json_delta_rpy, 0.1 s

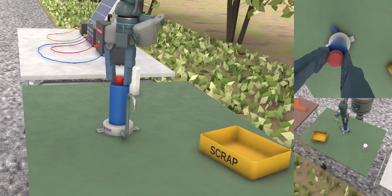R 562 119 955, -1 -1 -100, 91 -41 -1, 31. Camera 477 -971 1250, 13 94 -30, 99 -12 6

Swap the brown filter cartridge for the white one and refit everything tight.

{"arm": {"position": {"x": 0.3, "y": 3.3, "z": 0.0}, "rotation": {"roll": 0.1, "pitch": 0.0, "yaw": 12.0}, "grip": 0.23}}
